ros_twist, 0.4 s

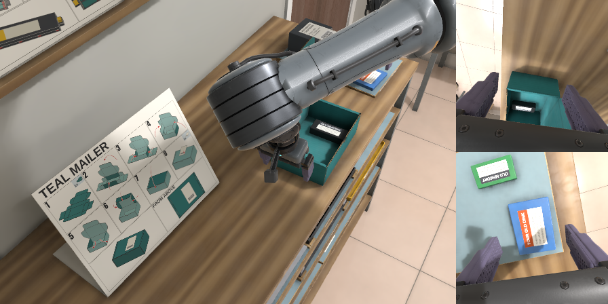R 300 -411 944, -2 -18 -98, -99 10 0, 93. L 282 230 1032, 1 -34 -94, 100 4 0, 94. Base. Camera -25 941 1872, 38 -58 -72, -84 -55 -1

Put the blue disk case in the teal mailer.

right_twist: {linear: {x: 0.001, y: -0.004, z: -0.115}, angular: {x: 0.58, y: -0.07, z: 0.00}}
right_gripper: {position: 0.093}
left_twist: {linear: {x: 0.000, y: 0.000, z: 0.000}, angular: {x: 0.00, y: 0.00, z: 0.00}}
left_gripper: {position: 0.094}
cmd_vel: {linear: {x: 0.000, y: 0.000}, angular: {z: 0.000}}
